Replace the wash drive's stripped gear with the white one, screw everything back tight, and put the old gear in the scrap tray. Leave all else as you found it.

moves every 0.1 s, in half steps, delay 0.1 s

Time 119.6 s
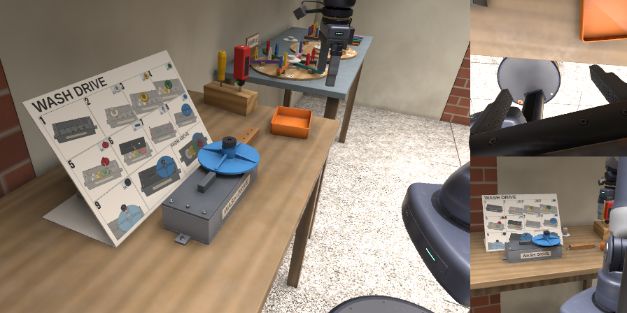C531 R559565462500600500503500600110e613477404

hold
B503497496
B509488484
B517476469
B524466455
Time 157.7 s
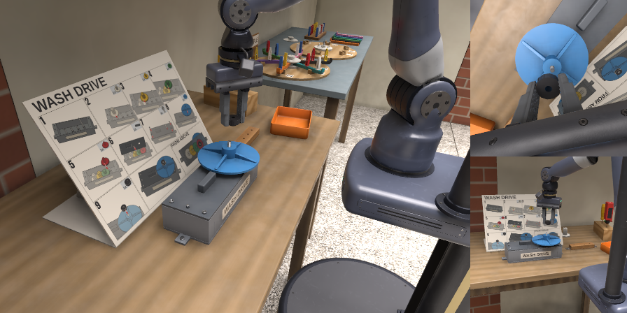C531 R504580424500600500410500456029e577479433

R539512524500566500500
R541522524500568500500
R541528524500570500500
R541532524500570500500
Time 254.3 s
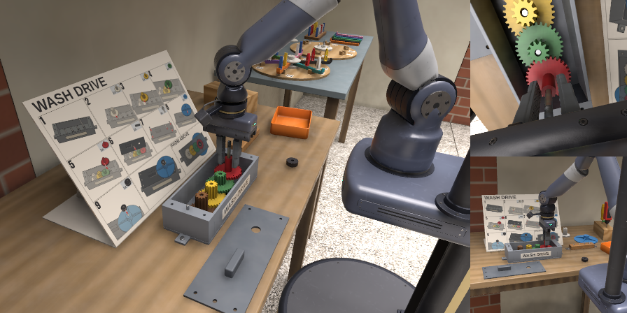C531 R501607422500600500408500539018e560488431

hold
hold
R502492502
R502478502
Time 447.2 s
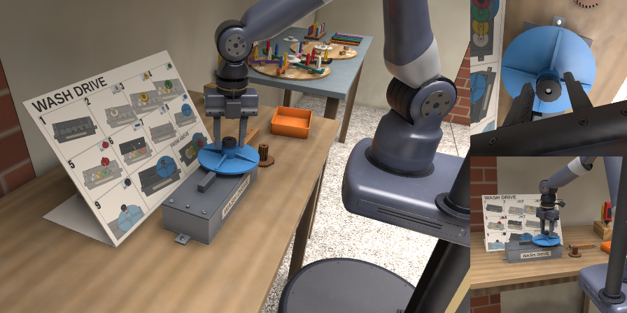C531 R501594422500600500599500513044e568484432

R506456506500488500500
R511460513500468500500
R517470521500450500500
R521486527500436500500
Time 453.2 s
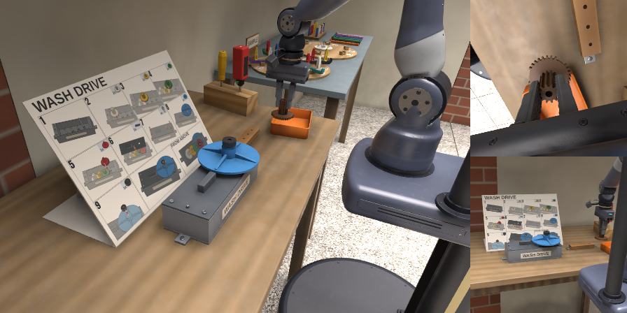C531 R542594490499600499408500539022e590477452

R543498590
R534512570
R524526549
R513532529
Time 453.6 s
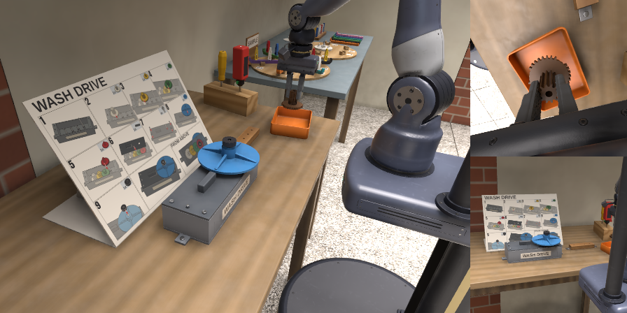C531 R550596505500600499408500539022e590479460

R505530512
R504518502
hold
hold
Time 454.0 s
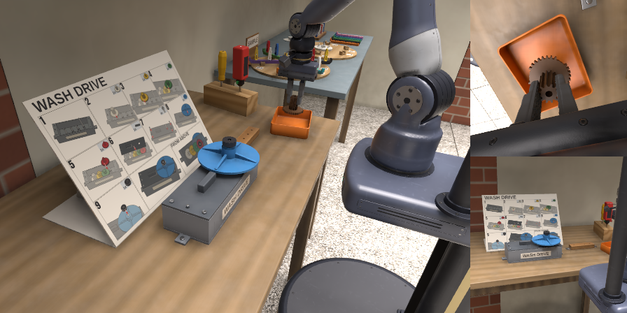C531 R550600507500600500408500539022e588480463

hold
R500518500
R500540500
R500554500
R500554498
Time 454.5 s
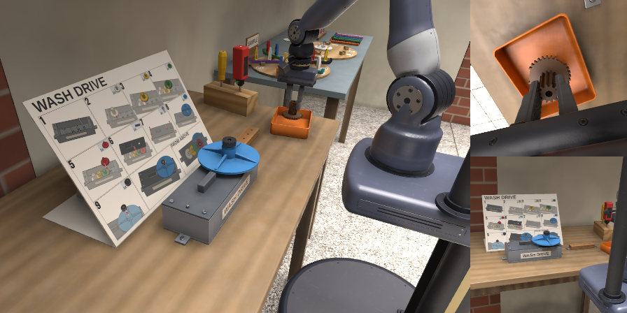C531 R550608507500600500408500539022e584483467

R500540498
R502524500
R502512500
hold
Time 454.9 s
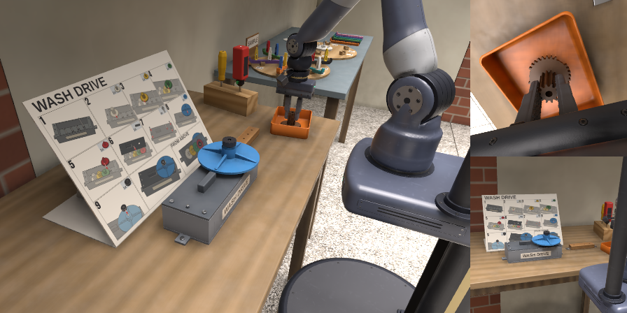C531 R550615507500600500408500539022e581485472

hold
R500498500500500500522
hold
hold
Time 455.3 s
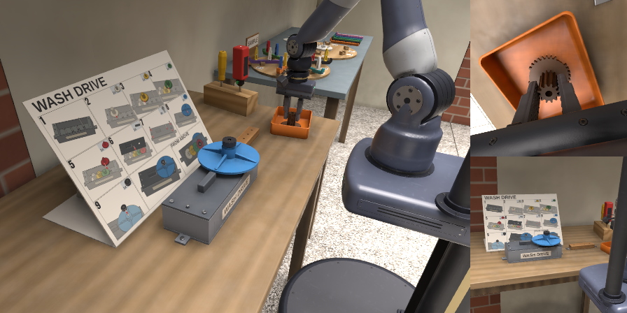C531 R550614507500600500408500539031e580485471

hold
R502496500
R502482500
R502462498
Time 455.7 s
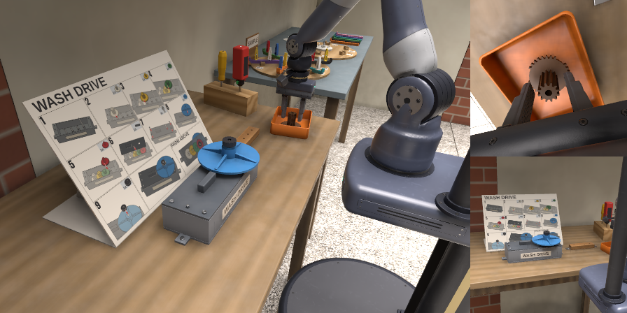C531 R550613507500600500408500539044e581485470

R504444494
R509432490
R517424479
R526420471
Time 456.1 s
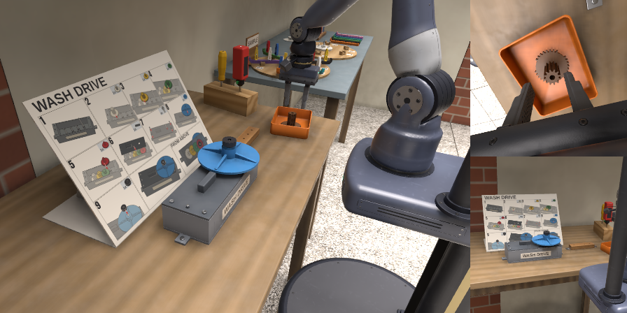C531 R552599504500600500408500539044e590479460

R528426469
R524438471
R519450477
R515464485
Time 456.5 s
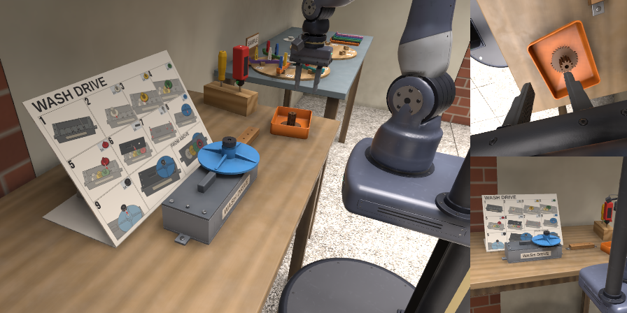C531 R557584498500600500408500539044e601475447

R508482492
hold
R500500500
hold
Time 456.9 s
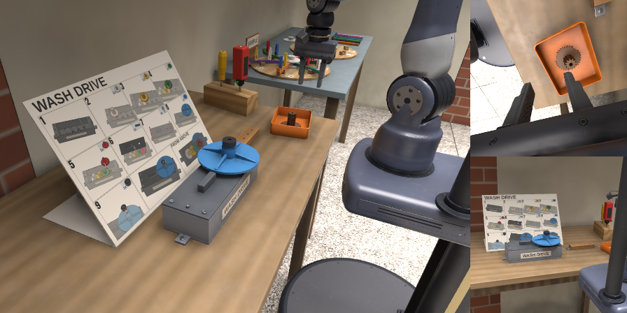C531 R558582497500600500408500539044e603474445

hold
hold
hold
hold
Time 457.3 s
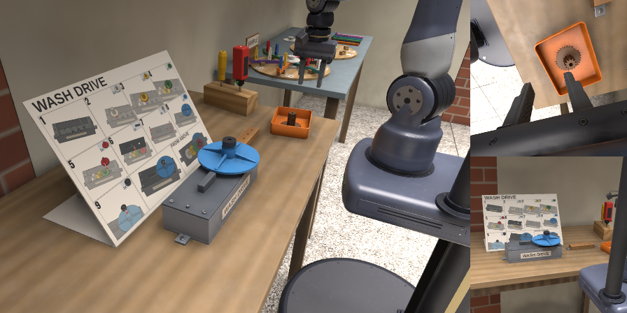C531 R558582497500600500408500539044e603474445

hold
hold
hold
hold
